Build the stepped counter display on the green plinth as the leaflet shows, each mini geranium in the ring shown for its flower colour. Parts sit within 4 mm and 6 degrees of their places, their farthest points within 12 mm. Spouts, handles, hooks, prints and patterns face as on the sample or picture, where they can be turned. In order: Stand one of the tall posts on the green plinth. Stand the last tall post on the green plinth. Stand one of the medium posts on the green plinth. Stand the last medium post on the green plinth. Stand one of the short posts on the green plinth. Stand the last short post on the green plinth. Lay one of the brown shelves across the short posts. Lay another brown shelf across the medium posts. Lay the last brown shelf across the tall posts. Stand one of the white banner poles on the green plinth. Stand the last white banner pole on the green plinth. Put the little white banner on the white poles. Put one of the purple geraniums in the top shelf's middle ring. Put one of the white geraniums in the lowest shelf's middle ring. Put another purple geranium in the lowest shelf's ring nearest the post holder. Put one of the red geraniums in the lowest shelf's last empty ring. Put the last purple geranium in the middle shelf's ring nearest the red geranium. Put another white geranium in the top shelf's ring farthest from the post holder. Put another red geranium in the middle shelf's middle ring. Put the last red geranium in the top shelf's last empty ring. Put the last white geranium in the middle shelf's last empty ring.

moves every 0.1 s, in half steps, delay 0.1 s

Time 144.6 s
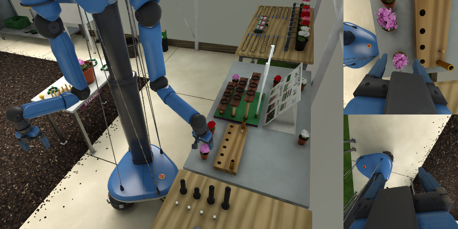C541 R308722451500600500401500489094e364676506 L528748466518596523578500438072e469676514

L502538500500502500496
L502550498
L500556498
L500560500
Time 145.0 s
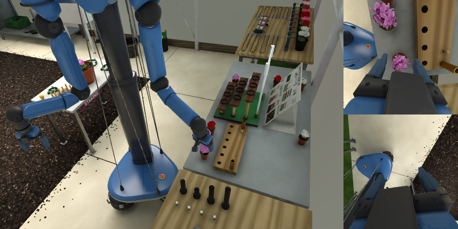C541 R308722451500600500401500489094e364676506 L528755466518596523578501437072e471676512

L500558498500500498496
L500548498
L500538500498500500496
L500522500
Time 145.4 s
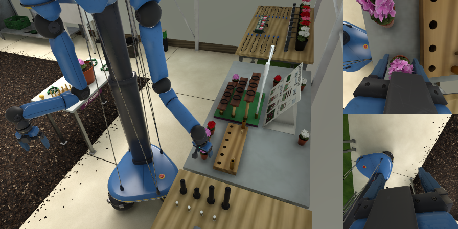C541 R308722451500600500401500489094e364676506 L528767465519595524578500437064e474676508

L500508500500500500496
hold
L500502500500500500496
hold
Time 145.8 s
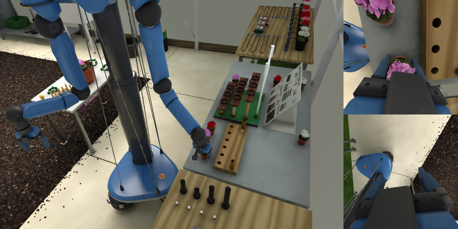C541 R308722451500600500401500489094e364676506 L528769465519595523578500437056e475676507

L500502500500500500496
hold
hold
L500486500
L502466502500502500500
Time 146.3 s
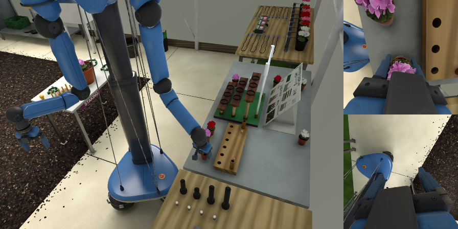C541 R308722451500600500401500489094e364676506 L528769465519595523578500437052e474676507

L509452511500506500500
L519444519500512500500
L532442534500514500500
L543442545500516500500
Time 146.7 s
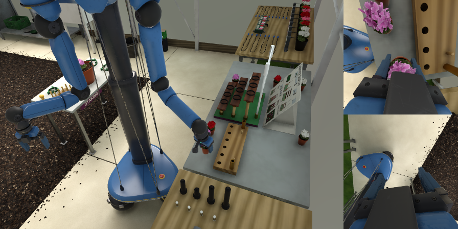C541 R308722451500600500401500489094e364676506 L531757468520596521573500432052e471676513

L551446551500518500500
L554452556502518500500
L556456558502518498500
L556460560502518498500
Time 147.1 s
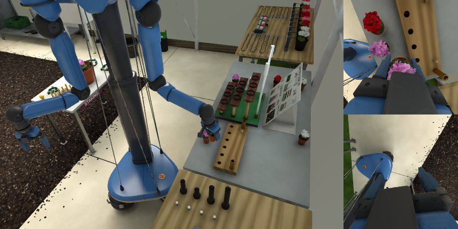C541 R308722451500600500401500489094e364676506 L543745480522596518564500423052e467676517

L556462560502518500500
L558462560500518500500
L558462562500518498500
L558464562502518498500
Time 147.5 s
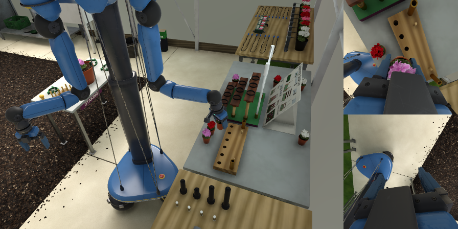C541 R308722451500600500401500489094e364676506 L555736494525596515552500415052e467676516

L558464562502518500500
L558464562500518500500
L556466564500518500500
L556468566502518500500
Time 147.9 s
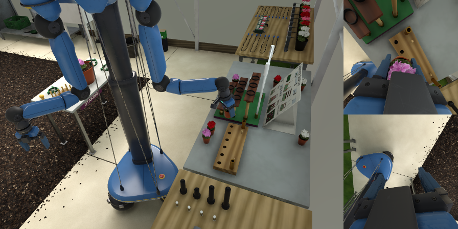C541 R308722451500600500401500489094e364676506 L568727508527596511540500408052e473676515

L554470568502518500500
L554472568500518498500
L554474570500518498500
L556476570500518500500
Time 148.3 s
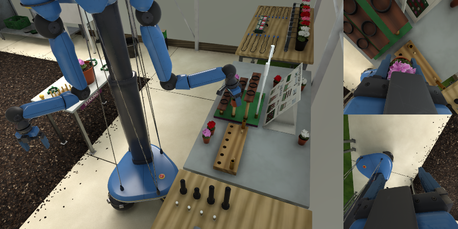C541 R308722451500600500401500489094e364676506 L580720523529596507526500403052e483675516

L558478570500516500500
L558480570502516500500
L558482568502518500500
L558484568500518500500
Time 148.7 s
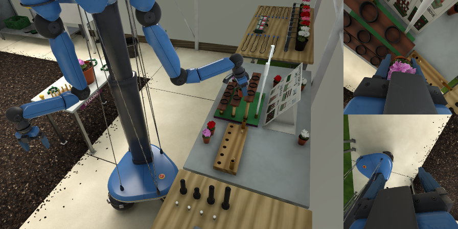C541 R308722451500600500401500489094e364676506 L593715539529596504513500401052e497672521

L558484570500518498500
L558484570500518498500
L560488568500518500500
L558496566500516500500
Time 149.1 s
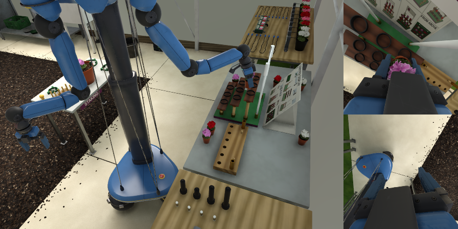C541 R308722451500600500401500489094e364676506 L606712554530596499498500400052e511665529

L550506559502514498500
L543518549502514498500
L528526532500510500500
L513530515500506500500
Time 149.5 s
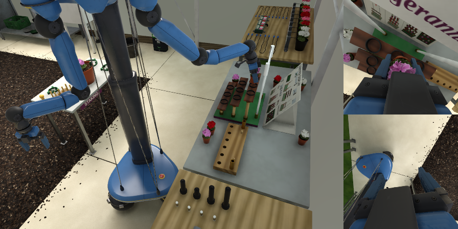C541 R308722451500600500401500489094e364676506 L617714566529596496487500401052e525653538

L504520504
L500506500500502500500
hold
L500502500
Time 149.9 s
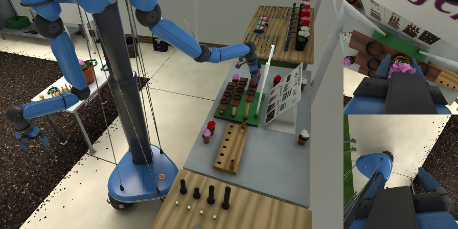C541 R308722451500600500401500489094e364676506 L618717567529596495485500401052e528650540

hold
L500504500
L500512502
L500520504
L500522502
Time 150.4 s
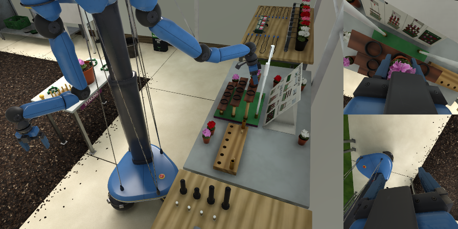C541 R308722451500600500401500489094e364676506 L618719568529596495485500401052e528649540

L500522500
L500514500
hold
hold
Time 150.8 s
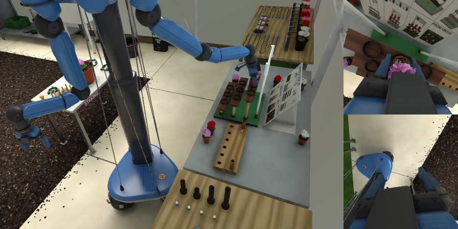C541 R308722451500600500401500489094e364676506 L618722568529596495485500401052e529648541

L500504500500500500515
hold
hold
hold
hold
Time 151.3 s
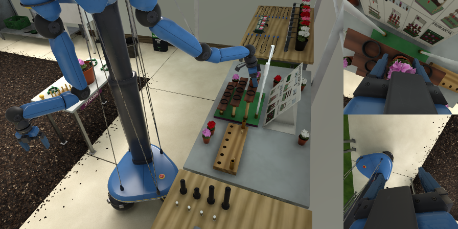C541 R308722451500600500401500489094e364676506 L618722568529596495485500401067e529648541

hold
L500490500
L500472500
L500452500
L500434500
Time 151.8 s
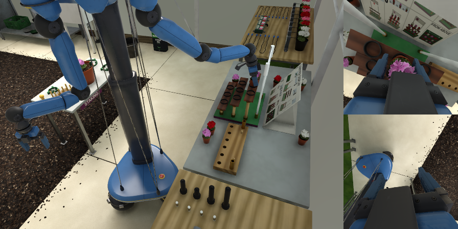C541 R308722451500600500401500489094e364676506 L618719568529596495485500401067e528649540

L500426500
L498430498
L491442481500502498504
L481454457500504498500
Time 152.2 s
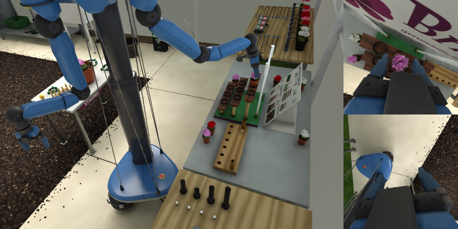C541 R308722451500600500401500489094e364676506 L618703568529595495485500401067e527651540

L470464434498506498500
L463472419498508498500
L462480411500508498500
L466486406500508496500
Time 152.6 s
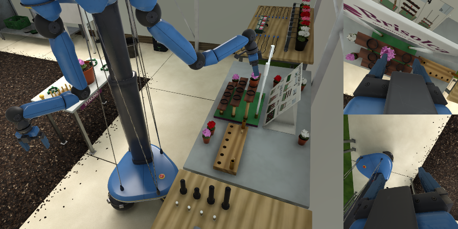C541 R308722451500600500401500489094e364676507 L612694555531595494481500402071e520658533

L472494404498506496500
L480500402498506498500
L487506401498508500500
L491510401498508498500
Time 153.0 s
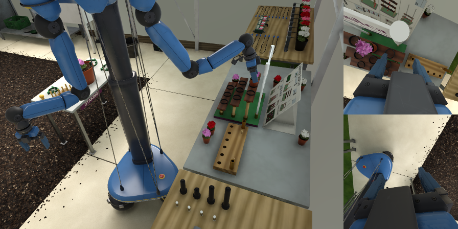C541 R308722451500600500401500489094e364676506 L605691533534594492476501403071e512665524

L493510401498508498500
L491508401498508498500
L489508401498508498500
L489508401498508498500
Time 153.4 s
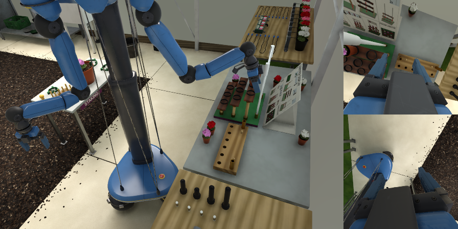C541 R308722451500600500401500489094e364676506 L603693511534593489470500405071e508667516

L488508403498508498500
L490510407500508498500
L491512421500506500500
L494510441498504500500
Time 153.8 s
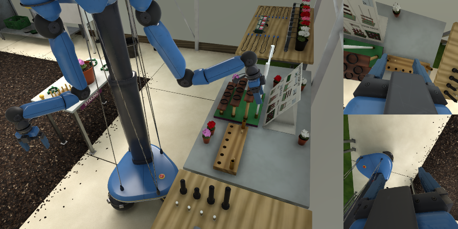C541 R308722451500600500401500489094e364676506 L600694489535593487464501407071e506668509

L496506466
L499504488
hold
hold
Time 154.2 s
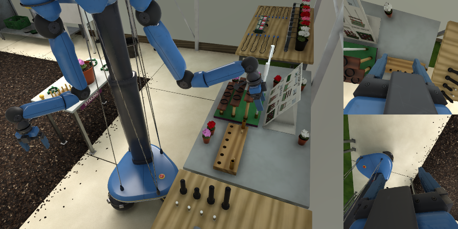C541 R308722451500600500401500489094e364676506 L599695481535593486463500407071e505668507

hold
hold
B499502500
B499506500
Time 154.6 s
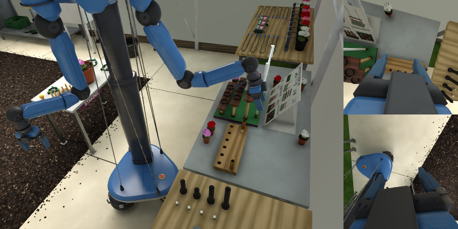C541 R308722451500600500401500489094e364676506 L599695481535593486463500407071e505668507

B499513500
B499520500
B498527500
B498533500
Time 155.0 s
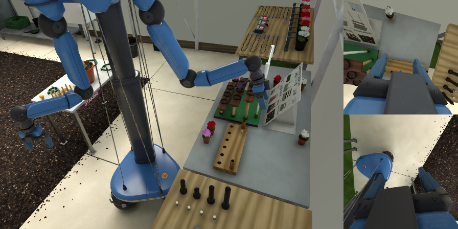C541 R314723452501600500401501489094e369676508 L605695482535593486463500407071e510668508

B498538500
B498542500
B497545500
B497548500
